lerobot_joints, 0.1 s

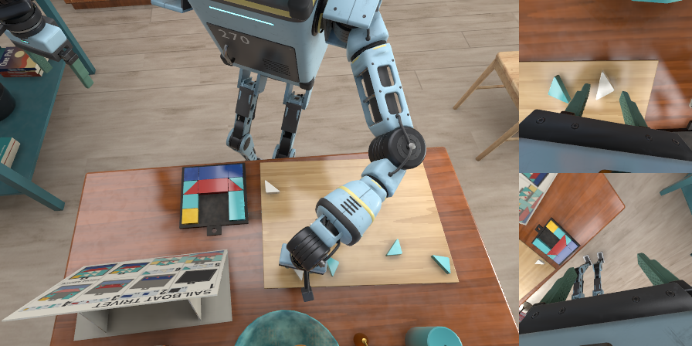R joints 137 54 -88 101 109 -107 51, 461 -294 408, 0 0 -100, 0 -100 0, 110. L joints 80 42 -64 72 66 -86 38, 572 346 50, 0 1 -100, 21 -98 0, 54. Torso joints 440. Camera 748 328 918, -40 -20 -89, -41 91 -2
{"right_j1.pos": 136.7, "right_j2.pos": 53.5, "right_j3.pos": -88.3, "right_j4.pos": 101.4, "right_j5.pos": 108.7, "right_j6.pos": -107.2, "right_j7.pos": 51.0, "right_grip.pos": 100, "left_j1.pos": 80.1, "left_j2.pos": 41.6, "left_j3.pos": -63.5, "left_j4.pos": 72.2, "left_j5.pos": 66.0, "left_j6.pos": -86.0, "left_j7.pos": 37.7, "left_grip.pos": 49, "t1.pos": 439.6}

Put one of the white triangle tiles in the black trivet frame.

{"right_j1.pos": 136.7, "right_j2.pos": 53.5, "right_j3.pos": -88.3, "right_j4.pos": 101.4, "right_j5.pos": 108.7, "right_j6.pos": -107.2, "right_j7.pos": 50.9, "right_grip.pos": 100, "left_j1.pos": 79.8, "left_j2.pos": 41.4, "left_j3.pos": -63.6, "left_j4.pos": 71.9, "left_j5.pos": 65.8, "left_j6.pos": -85.6, "left_j7.pos": 37.8, "left_grip.pos": 39, "t1.pos": 439.6}
